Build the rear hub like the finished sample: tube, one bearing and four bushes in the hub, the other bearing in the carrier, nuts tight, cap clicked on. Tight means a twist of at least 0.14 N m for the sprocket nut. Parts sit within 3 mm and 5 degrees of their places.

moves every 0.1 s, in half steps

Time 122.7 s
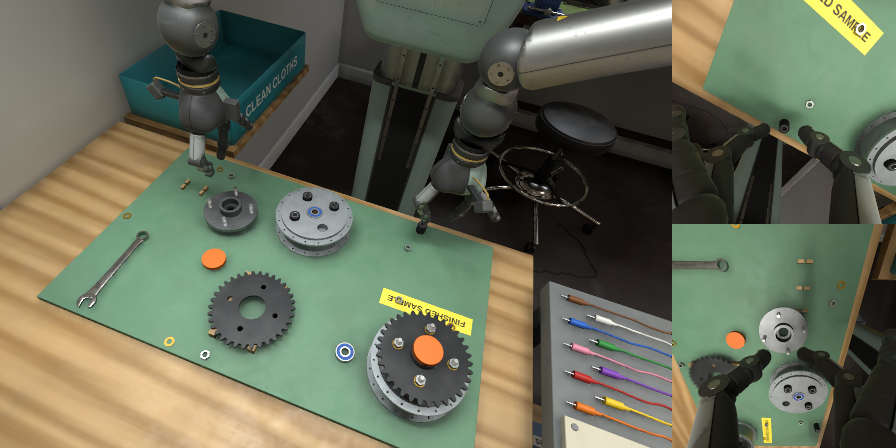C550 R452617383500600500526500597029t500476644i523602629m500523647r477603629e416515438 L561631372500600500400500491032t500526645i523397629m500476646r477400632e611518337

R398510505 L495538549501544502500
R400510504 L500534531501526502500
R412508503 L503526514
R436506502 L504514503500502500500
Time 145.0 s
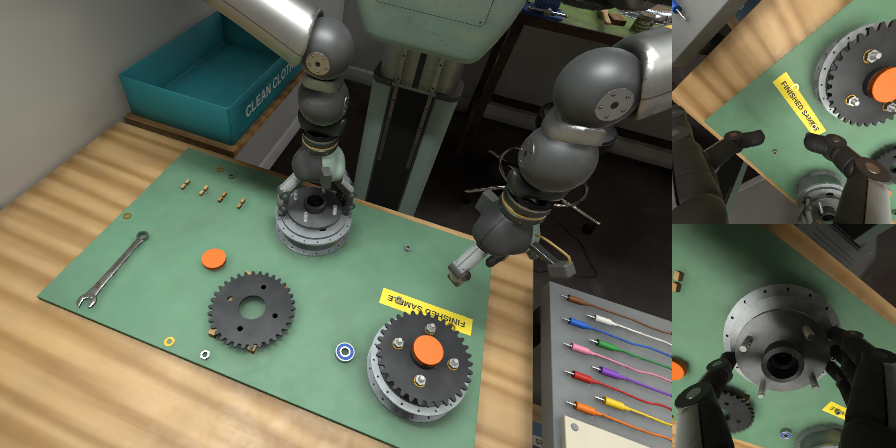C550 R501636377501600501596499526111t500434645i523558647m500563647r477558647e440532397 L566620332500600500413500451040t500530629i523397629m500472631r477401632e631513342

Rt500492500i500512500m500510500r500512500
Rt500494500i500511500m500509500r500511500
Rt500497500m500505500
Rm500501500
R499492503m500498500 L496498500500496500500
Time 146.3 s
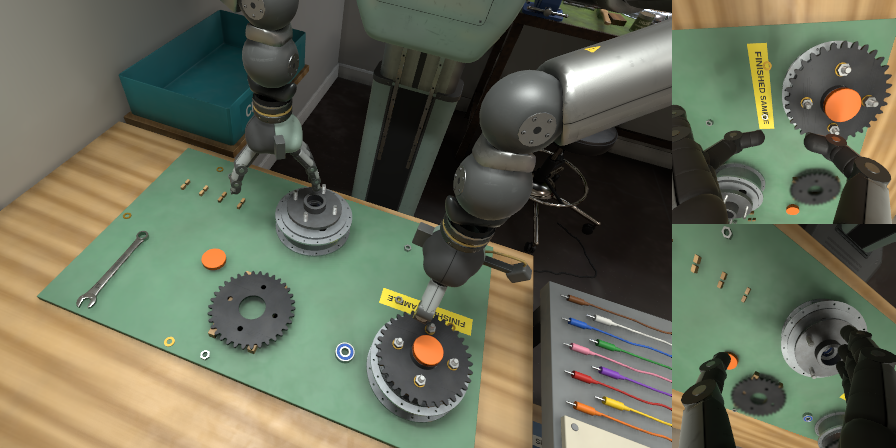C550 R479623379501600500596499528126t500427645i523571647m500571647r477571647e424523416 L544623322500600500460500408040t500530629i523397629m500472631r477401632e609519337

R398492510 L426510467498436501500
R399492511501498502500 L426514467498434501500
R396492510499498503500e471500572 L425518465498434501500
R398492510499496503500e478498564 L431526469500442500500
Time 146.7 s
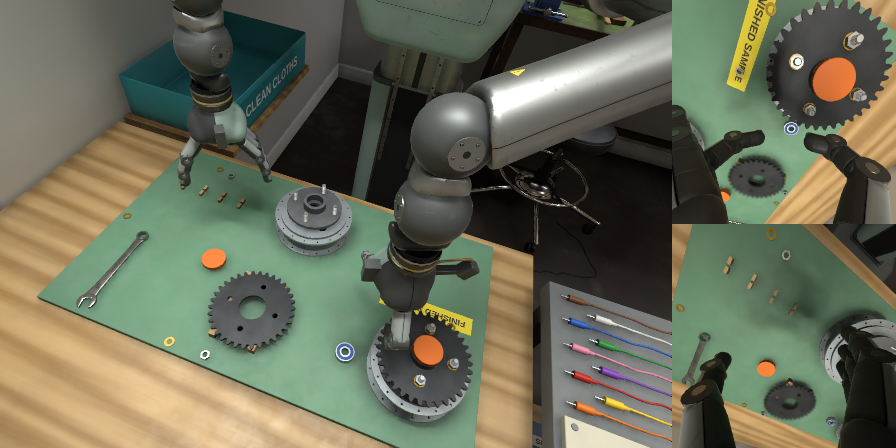C550 R457622381501600500595499530125t500428645i523571647m500571647r477571647e415524434 L528627315500600500508500400040t500530629i523397629m500472631r477401632e592526337

R395492509e480504563 L443540474500450500500
R398492510500498500500e486506554 L460552482498464501500
R404492509498498501500 L479558488498478501500
R416492510499498503500 L492558493498488501500
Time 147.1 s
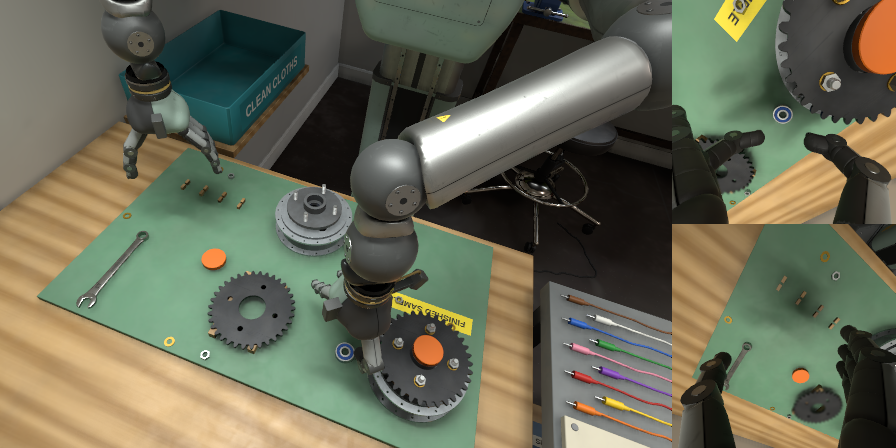C550 R434621383501600500595499532125t500428645i523571647m500571647r477571647e411525448 L517638310500600501537501407040t500530629i523397629m500472631r477401632e579537340

R439494507 L499550498
R466494503501498502500 L501532502498500501500
R487496502 L504516503498500501500
hold
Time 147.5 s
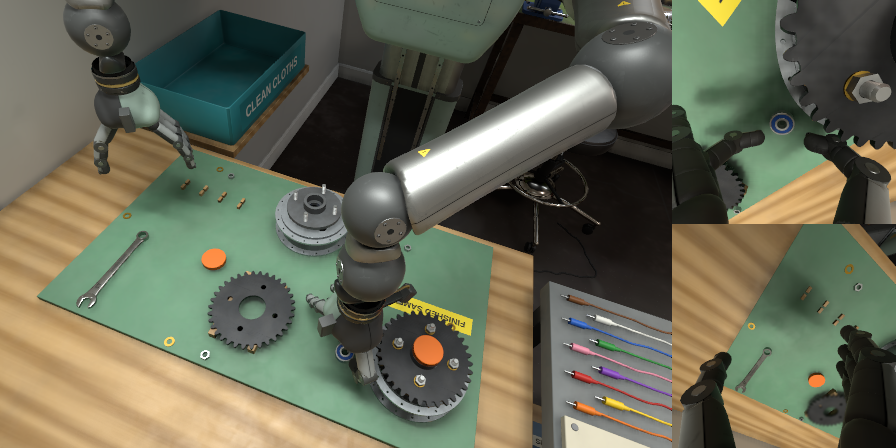C550 R425620384500600500594500533125t500428645i523571647m500571647r477571647e411525451 L517646310500600500539500408040t500530629i523397629m500472631r477401632e577542341

R503498501
hold
hold
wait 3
R504496500
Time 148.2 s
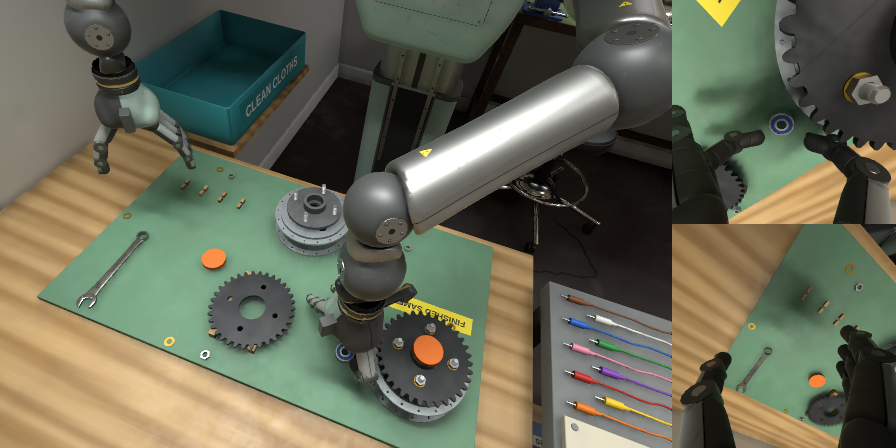C550 R425620384500600500594500533125t500428645i523571647m500571647r477571647e411525451 L517646310500600500539500408040t500530629i523397629m500472631r477401632e577542340

hold
R504498500
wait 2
Ri500501499r500501499
Rt500499500i500508497m500501500r500508497
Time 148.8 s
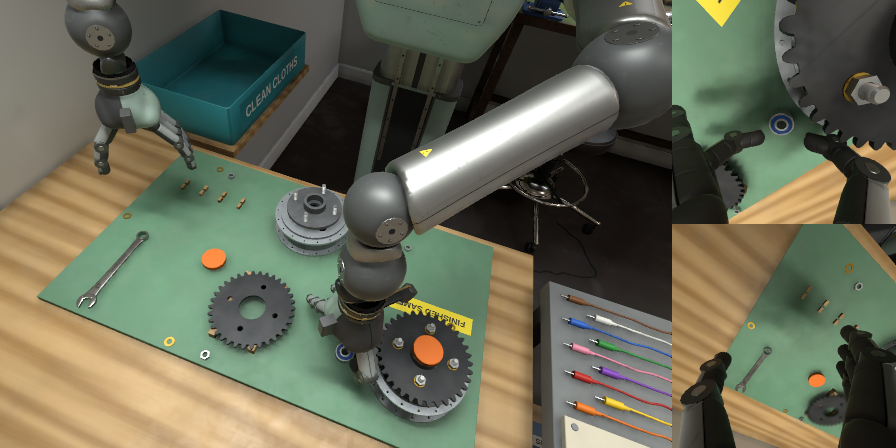C550 R425620384500600500594500533125t500428645i523572647m500571647r477572646e411525451 L517646310500600500539500408040t500530629i523397629m500472631r477401632e577542340

Rt500498500i500515494m500502500r500518492
Rt500497500i500523489m500503500r500520490
Ri500519489r500520488
Ri500513491r500515490
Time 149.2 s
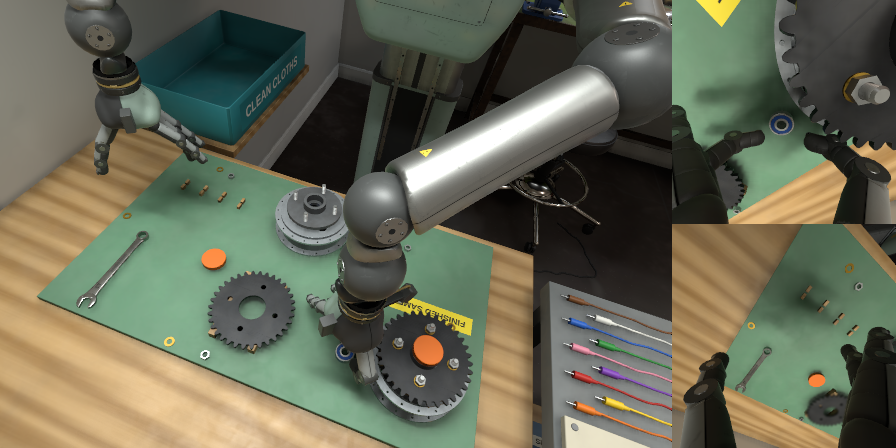C550 R425620384500600500594500533126t500425645i523595636m500574647r477595635e411525451 L517646310500600500539500408040t500530629i523397629m500472631r477401632e577542340

Rr500510492
hold
Ri500505496
Rt500503500i500507494m500497500 L502502504
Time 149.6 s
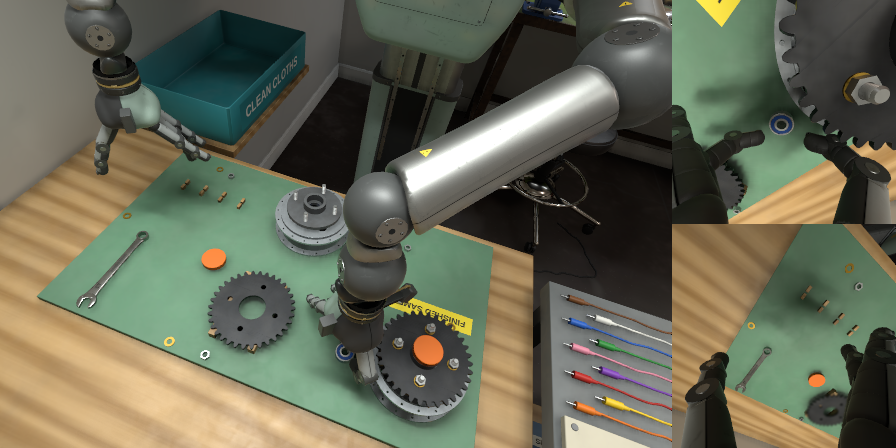C550 R425620384500600500594500533126t500425645i523598634m500574647r477598633e411525451 L517646310500600500539500408040t500530629i523397629m500472631r477401632e577542340

Rt500507500m500494500 L503512507
Rt500509500m500491500 L504520509t500496500m500503500r500497497
Rt500511500m500490500 L503524507t500494500m500505500
Rt500510500m500490500 L502520504m500505500
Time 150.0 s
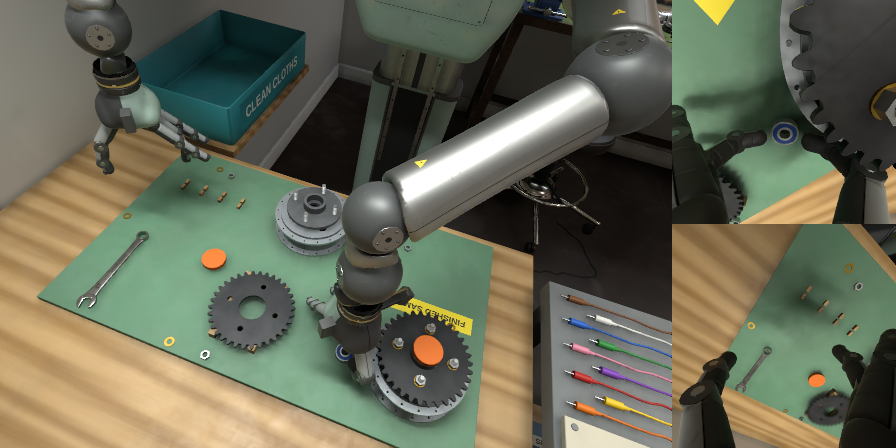C550 R425620384500600500594500533109t500436645i523602629m500562647r477598633e411525451 L517650311500600500539500408034t500527629i523397629m500475631r477401633e577545341

Rt500508500m500490500 L503510501m500505500
Rt500506500m500489500 Lt500497500m500505500
Rt500506500m500489500 Lm500505500
Rt500506499m500489499 Lt500497500m500505500
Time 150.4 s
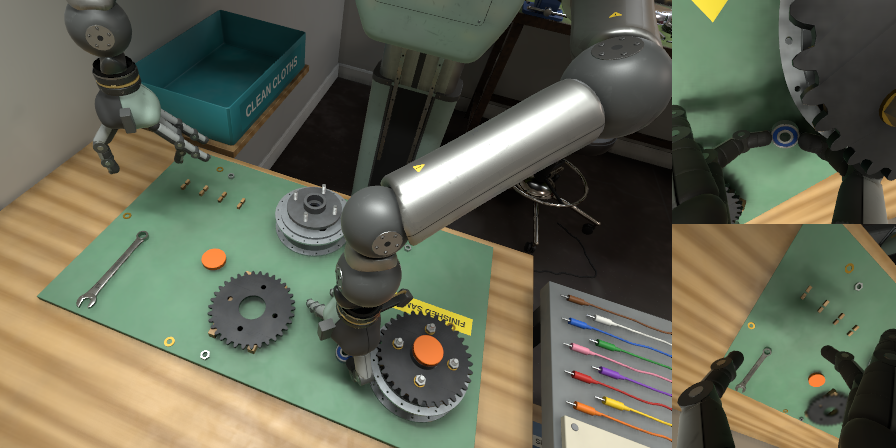C550 R425620384500600500594500533088t500443645i523602629m500549647r477598633e411525451 L517651311500600500539500408026t500524630i523397629m500480631r477401633e577545341

Rt500507499m500489494 Lt500500499m500502499
Rt500508500m500491494 Lt500498498i500503503m500505497r500498498
Rt500508499m500496495 Li500505504r500500499
Rt500509496m500498496 Lt500496498i500505504m500506498r500501501
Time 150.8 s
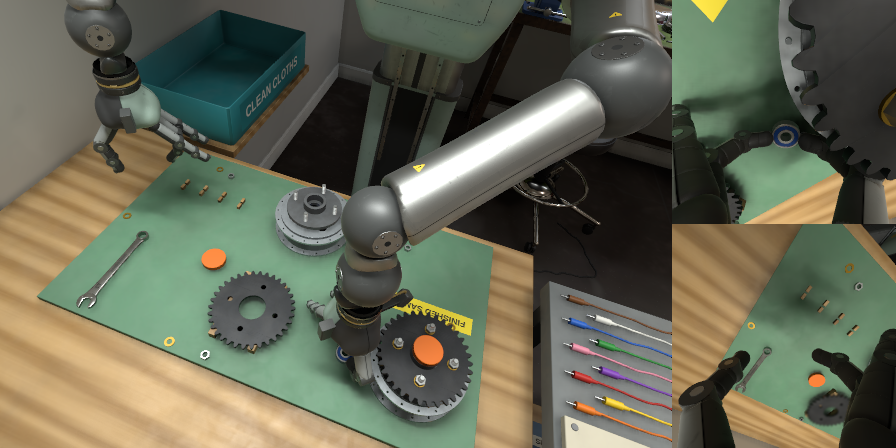C550 R425620384500600500594500533069t500452645i523602629m500539641r477598633e411525451 L517651311500600500539500408026t500524629i523401632m500481630r477404635e577545341

Rt500509493 Lt500495498i500505504m500507498r500501501
Rt500500501m500497499 Li500506505m500508497r500501501
Rt500499501m500500499 Lt500494497i500506505m500509496r500503502
Rt500503497m500499500 Lt500493497i500506504m500510496r500504503
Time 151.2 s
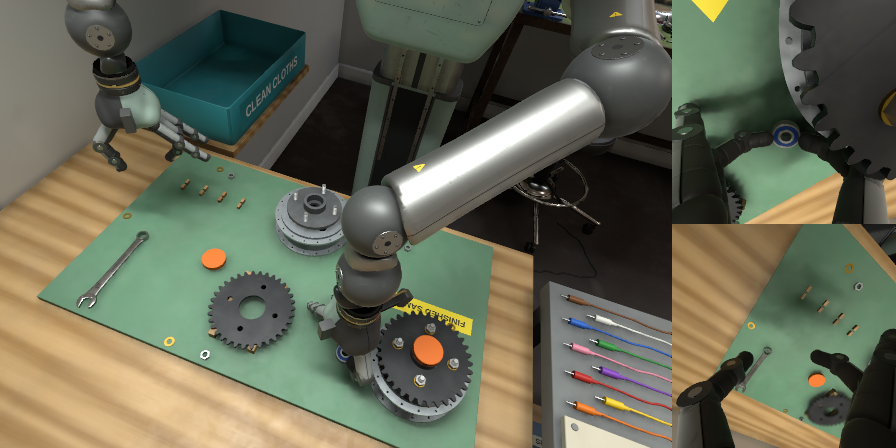C550 R425620384500600500594500533064t500455643i523602629m500537638r477598633e411525451 L517651311500600500539500408025t500524629i523407637m500481631r477406637e577545341

Rt500507498i500499501m500495499r500503497
Rt500510497i500496504m500489498r500501500 Lt500492496m500511495r500504503
Rt500501497i500500499m500501500r500505496 L503494501i500506504
Rt500498497i500501499m500506501r500504496 L503480501
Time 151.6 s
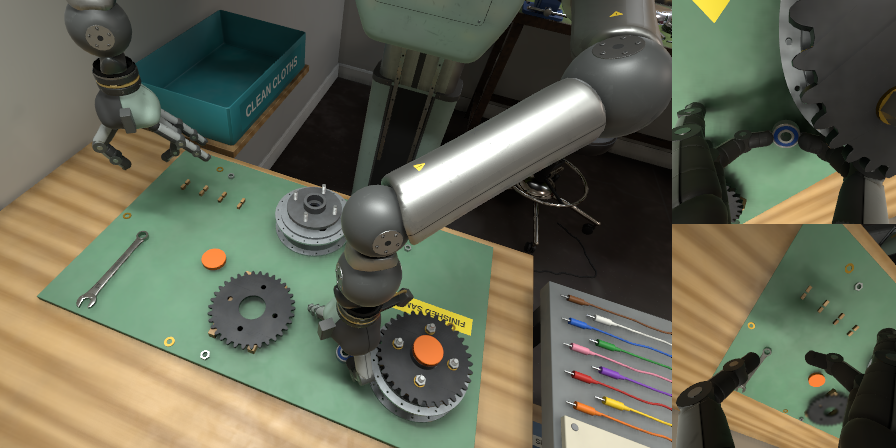C550 R425620384500600500594500533052t500463639i523600631m500533638r477600632e411525451 L517650311500600500539500408025t500524629i523412640m500481631r477410639e577545341

Rm500507501r500504496 L502460504i500507504
R504496503t500498499r500502498 L501438511i500503502e505458493
L498426523502502499500
L493426541504504498500i500502501
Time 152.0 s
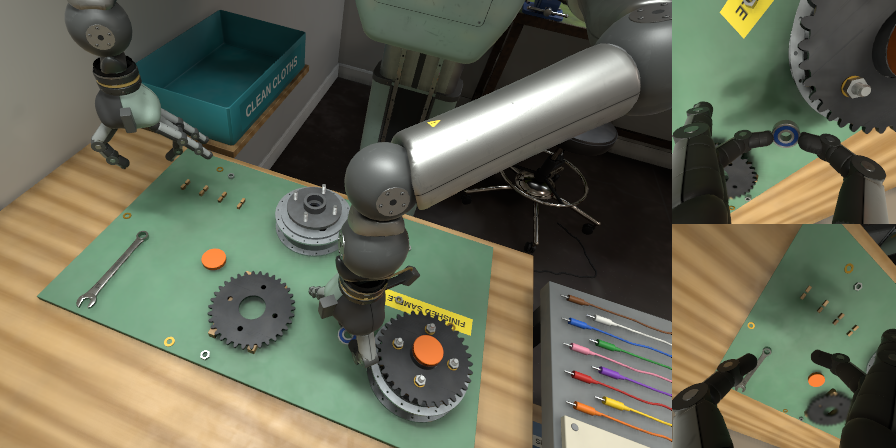C550 R425620384500600500594500533059t500461637i523602629m500538638r477603629e411525451 L516637314500600501538500407025t500524629i523415643m500481631r477411640e579537340

L488438562505506497500i500500499
L484452581506510495500e486464507
L481468594506512495500t500492497i500502500e477462511
L480476596506512495500i500505502e472476511
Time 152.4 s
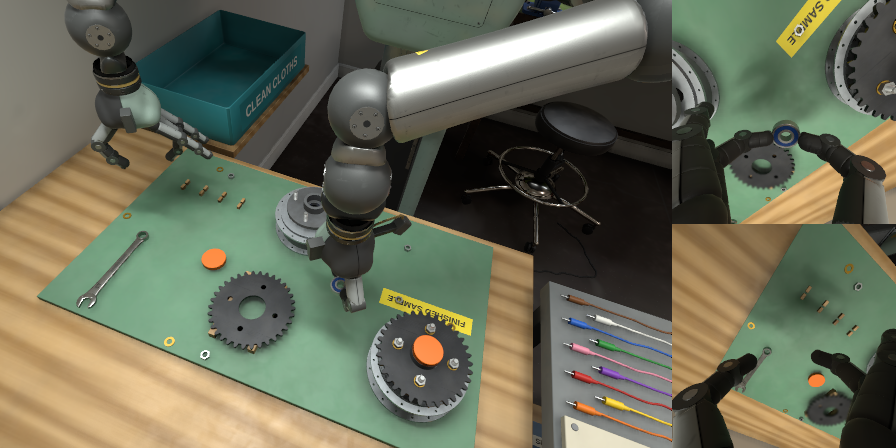C550 R425620384500600500594500533059t500461637i523602629m500538638r477603629e411526451 L512628332503600504531503405025t500524629i523418643m500481631r477411640e578529341

L479478599509512496500e469480513
L480478601509510496500e465470519
L481478598509510496500e463476520
L480478596509512496500e466490517
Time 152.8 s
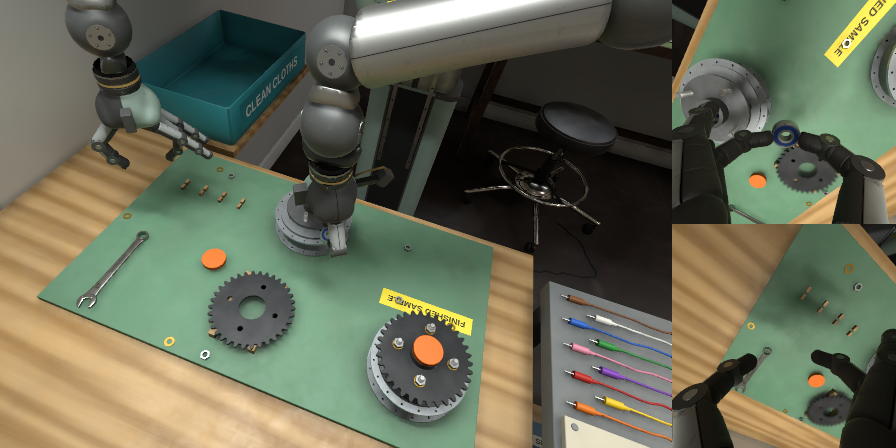C550 R425620384500600500594500533059t500461637i523602629m500538638r477603629e411526451 L508623353507599510523508403025t500524630i523421644m500481631r477411640e571523344

L479478599507512497500e460486522
L481482598507512497500e458478527
L484490590507510497500e458486527
L488514571507508497500e463510520
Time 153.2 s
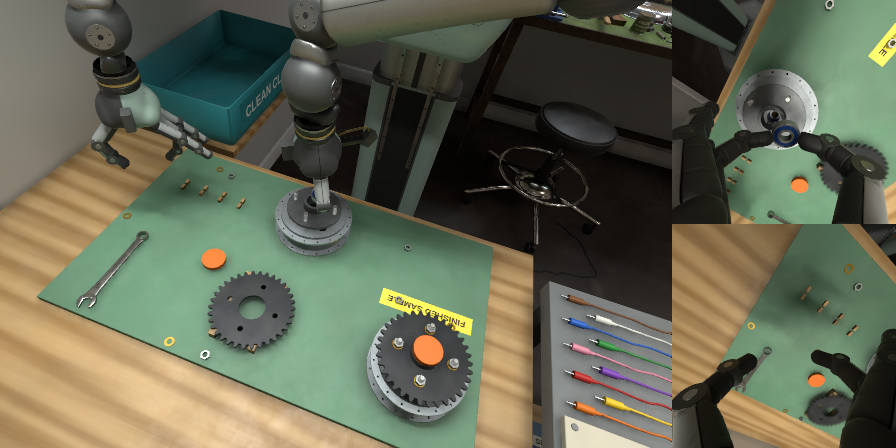C550 R425620384500600500594500533059t500461637i523602629m500538638r477603629e411525451 L503621373511598513515512402025t500524630i523421644m500481631r477411640e563519349

L491534546506506499500
L496538524
L501528506
L504514503
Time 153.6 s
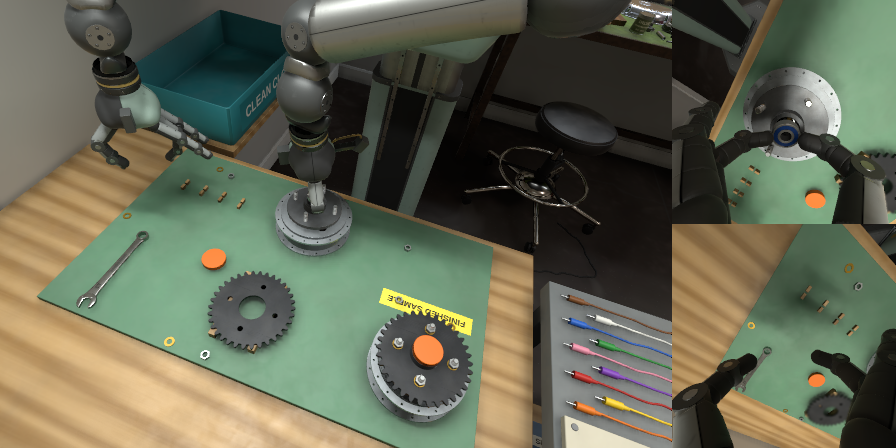C550 R425620384500600500594500533059t500461637i523602629m500538638r477603629e411525451 L502628378512598516513514402025t500524630i523421644m500481631r477411640e559525351

hold
L503498501
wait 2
L503498501
hold
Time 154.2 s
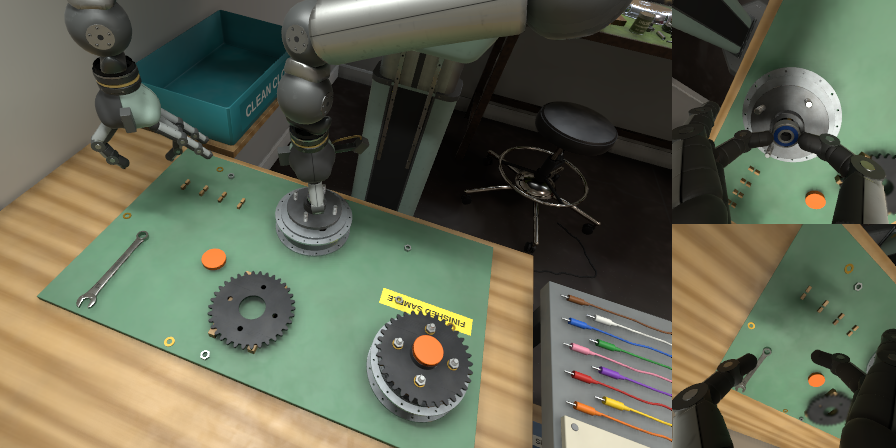C550 R425620384500600500594500533059t500461637i523602629m500538638r477603629e411525451 L502629378512598516513514402025t500524630i523421644m500481631r477411640e559525351

hold
L501500502498500501500
L501504502496500502500
L502506504
L502506504
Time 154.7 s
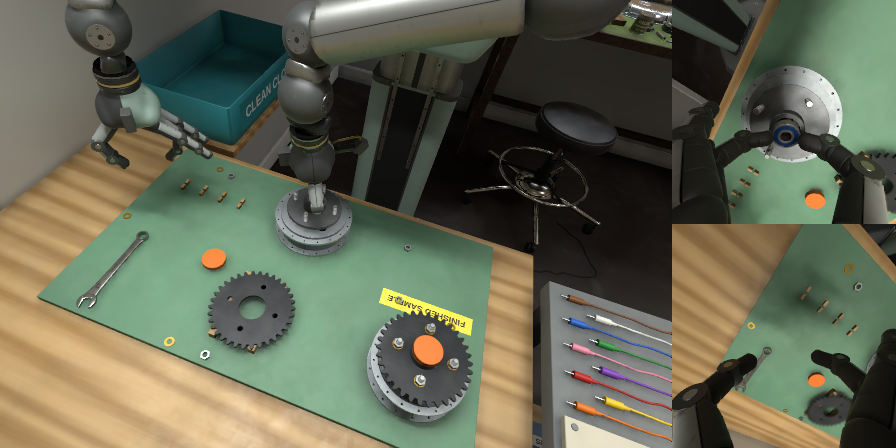C550 R425620384500600500594500533059t500461637i523602629m500538638r477603629e411525451 L502629378511598514513513402025t500524630i523421644m500481631r477411640e559526351

L503504501
L502502499
hold
L500500500
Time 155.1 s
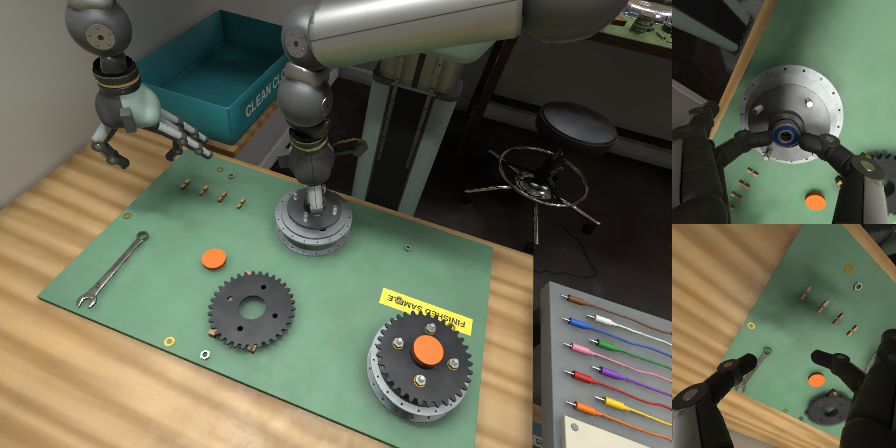C550 R425620384500600500594500533059t500461637i523602629m500538638r477603629e411525451 L502630378511598514513513402025t500524630i523421644m500481631r477411640e558526351

L500502500
L502502499498500501500
L502502499493500503500
L502500499488500508500
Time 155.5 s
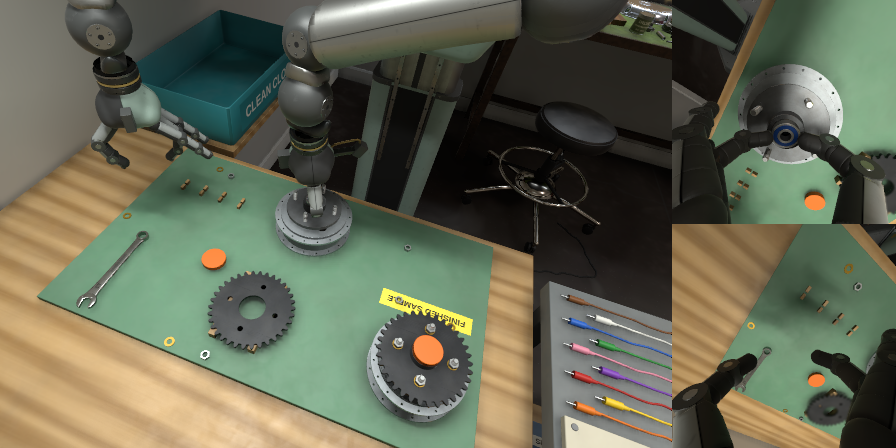C550 R425620384500600500594500533059t500461637i523602629m500538638r477603629e411525451 L502631378510599512513511401025t500524630i523421644m500481631r477411640e558526351

L503500501486500511500
R503498501 L504500503486500511500
L504500505487500511500
L504500505489500510500
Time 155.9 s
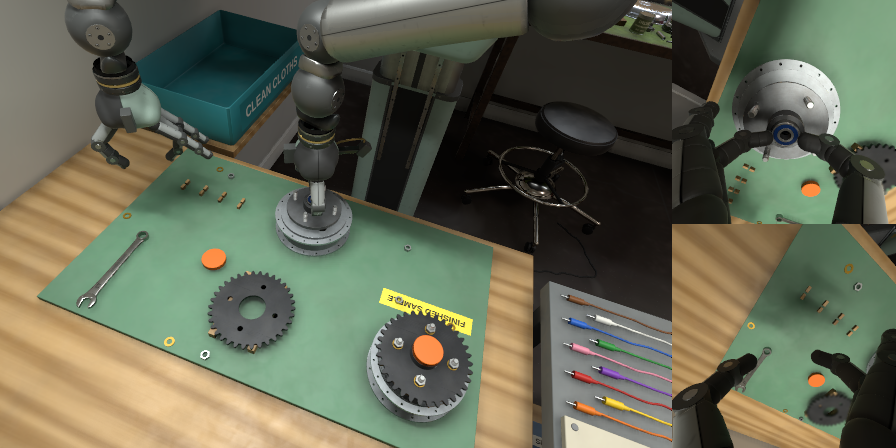C550 R425620384500600500594500533059t500461637i523602629m500538638r477603629e411525451 L502631378502600502512502401025t500524630i523421644m500481631r477411640e560525350

hold
L504498503496500502500
hold
hold
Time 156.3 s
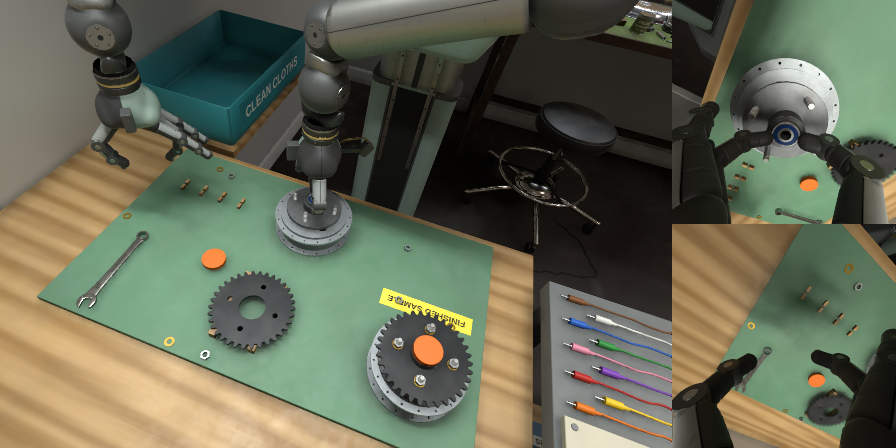C550 R425620384500600500594500533059t500461637i523602629m500538638r477603629e411525451 L502632378499600498512498401025t500524630i523421644m500481631r477411640e560525350

hold
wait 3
L505498502
hold
hold
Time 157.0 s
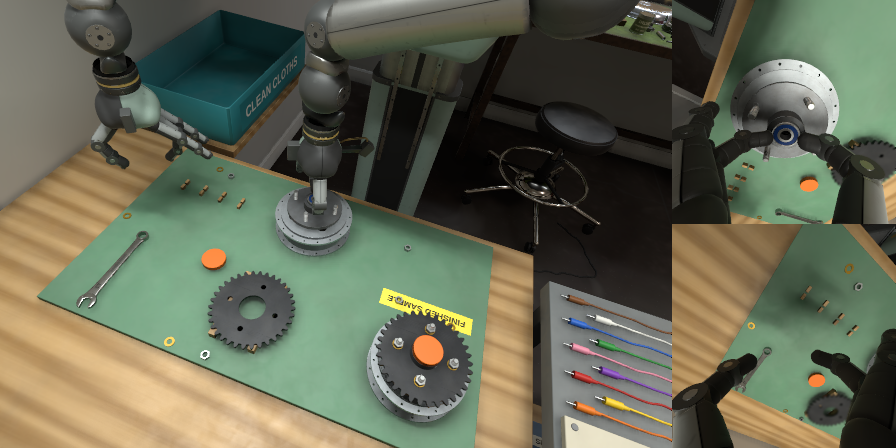C550 R425620384500600500594500533059t500461637i523602629m500538638r477603629e411525451 L502632378500600498512498401025t500524630i523421644m500481631r477411640e560525350

hold
Lt500496498m500506497
Lt500501500m500501500
Lm500499500
Lt500501500
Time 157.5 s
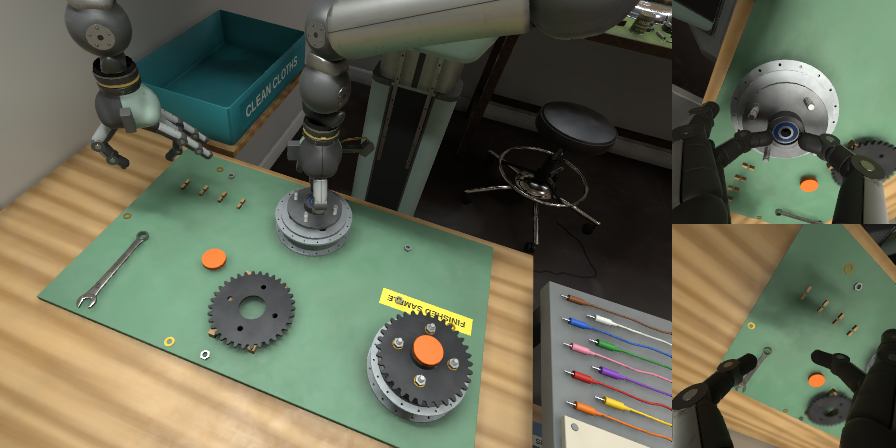C550 R425620384500600500594500533059t500461637i523602629m500538638r477603629e411525451 L502631378500600498512498401026t500524630i523421644m500481631r477411640e560525350

Lt500502500i500496498m500496500r500498498
L501498502t500505500i500486492m500494500r500494495
Li500483490m500494499r500495496
Lt500503499i500484490r500487490
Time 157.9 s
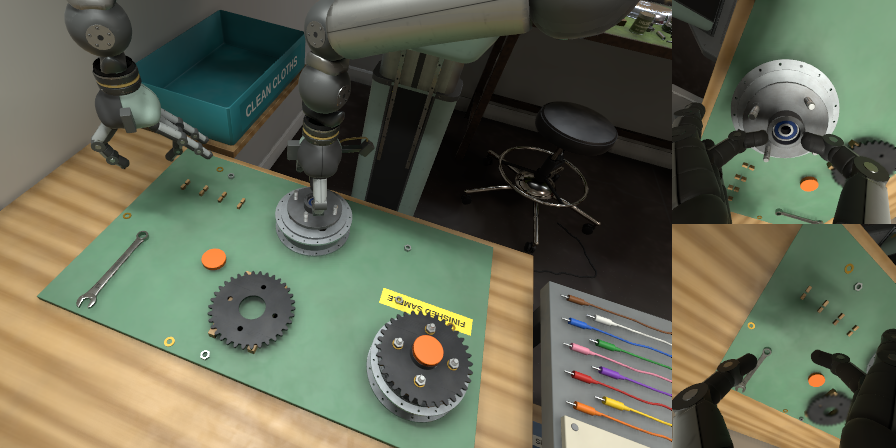C550 R425620384500600500594500533059t500461637i523602629m500538638r477603629e411525451 L502631378500600498512498401035t500528630i523407637m500475631r477410639e560525350

L503498501i500489492
Li500493495m500499500r500491492
Lr500496496
Li500498498r500497497
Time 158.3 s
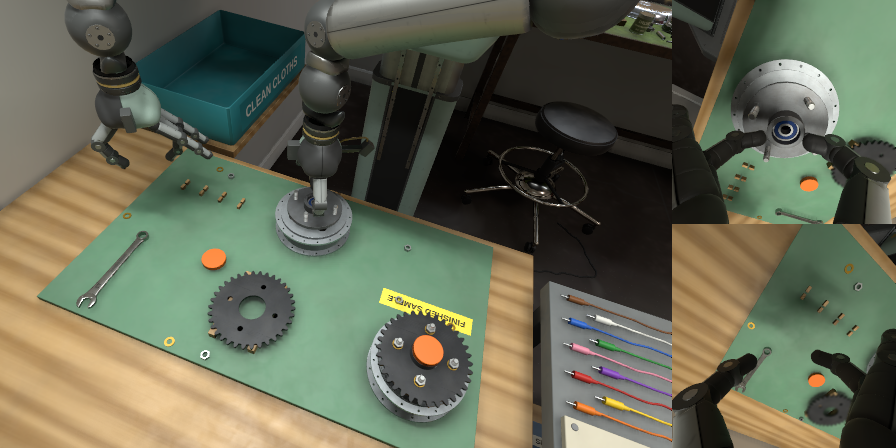C550 R425620384500600500594500533059t500461637i523602629m500538638r477603629e411525451 L502631378500600498512498401037t500529628i523398630m500474630r477400631e560525350

R504498500 L503496501t500501500i500499499m500498500
R510502493500496500500 L503482496t500504500m500495500
R517506481499490498500 L503472488501504502500t500508504m500492504
R528514462498480496500 L500476453503512505500t500509508m500490508
